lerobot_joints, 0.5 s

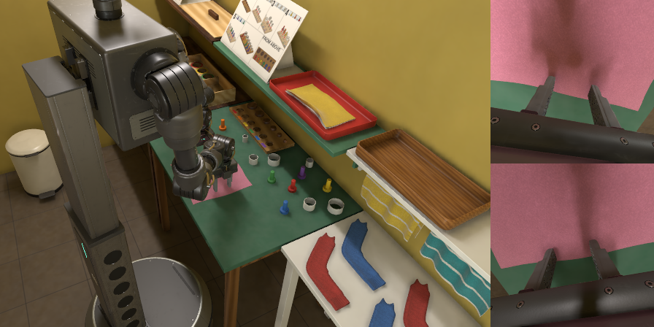R joints 7 -7 -38 70 9 -80 -51, 380 -22 30, 0 -1 -100, 99 -17 0, 50. L joints 59 16 -124 74 -42 -17 49, 418 185 30, -1 0 -100, -98 17 1, 51. Torso joints 946. Base. Camera -306 -946 1155, 49 57 -66, 78 -62 5
{"right_j1.pos": 6.8, "right_j2.pos": -6.9, "right_j3.pos": -37.5, "right_j4.pos": 70.4, "right_j5.pos": 9.3, "right_j6.pos": -80.0, "right_j7.pos": -51.3, "right_grip.pos": 46, "left_j1.pos": 59.4, "left_j2.pos": 16.2, "left_j3.pos": -124.2, "left_j4.pos": 73.9, "left_j5.pos": -41.5, "left_j6.pos": -17.1, "left_j7.pos": 49.2, "left_grip.pos": 46, "t1.pos": 945.5, "forward.pos": 0.0, "left.pos": 0.0, "turn_left.pos": 0.0}

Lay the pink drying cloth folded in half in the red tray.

{"right_j1.pos": 7.2, "right_j2.pos": -7.6, "right_j3.pos": -36.8, "right_j4.pos": 66.1, "right_j5.pos": 8.6, "right_j6.pos": -76.4, "right_j7.pos": -51.2, "right_grip.pos": 46, "left_j1.pos": 57.3, "left_j2.pos": 15.0, "left_j3.pos": -124.5, "left_j4.pos": 69.7, "left_j5.pos": -39.7, "left_j6.pos": -16.2, "left_j7.pos": 47.2, "left_grip.pos": 46, "t1.pos": 945.6, "forward.pos": 0.1, "left.pos": 0.0, "turn_left.pos": 0.0}
